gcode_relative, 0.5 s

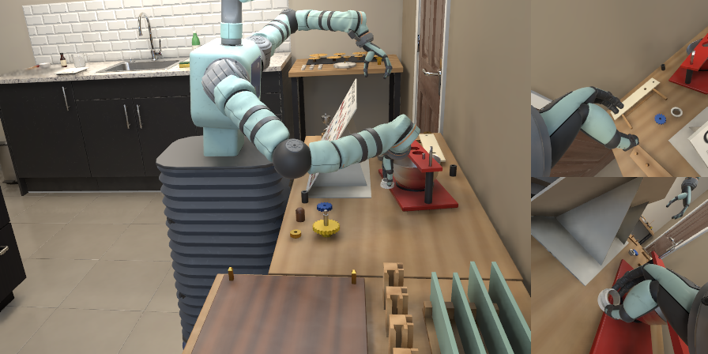R 480 -190 68, -2 9 -100, 0 100 9, 24, tips 12 20 104, 20 57 105, 5 56 105. L 476 303 265, -14 -22 -97, -99 11 12, 51, tips 13 -9 104, 20 -72 105, 6 -72 105. Base. Camera 352 -1513 605, -15 92 -36, 99 13 -7

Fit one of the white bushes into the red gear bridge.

T1 G91 G1 X1.1 Y-1.0 Z81.2 A16.7 B6.0 C-6.9 S8.8
T2 G91 G1 X30.0 Y-79.1 Z15.9 A-14.4 B10.4 C5.9 S54.0
